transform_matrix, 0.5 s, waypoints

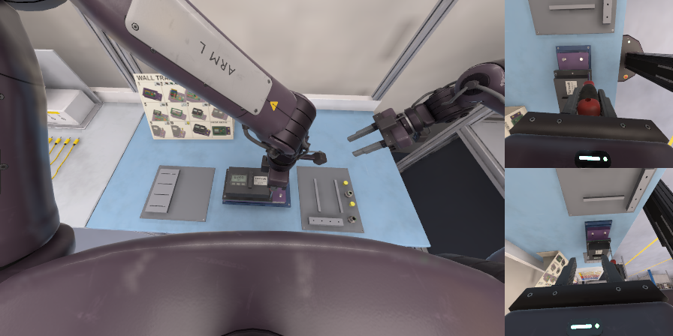R 446 -326 263, 0 67 -75, -100 0 1, 48. L 338 -70 225, 1 0 -100, -99 16 -1, 33. Base. Head 0 60. Camera 120 -4 692, 49 0 -87, 0 -100 0
right matrix: -0.008 -1.000 -0.003 0.446 -0.745 0.004 0.667 -0.326 -0.667 0.007 -0.745 0.263; gripper: 0.048
left matrix: -0.164 -0.986 0.006 0.338 -0.986 0.164 0.004 -0.070 -0.005 -0.006 -1.000 0.225; gripper: 0.033
base: 0.000 0.000 0.000
head: 0.001 1.051

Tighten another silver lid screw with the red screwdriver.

right matrix: -0.008 -1.000 -0.003 0.447 -0.745 0.004 0.667 -0.326 -0.667 0.007 -0.745 0.263
left matrix: -0.855 -0.518 0.005 0.339 -0.518 0.855 0.001 -0.070 -0.004 -0.002 -1.000 0.221; gripper: 0.000
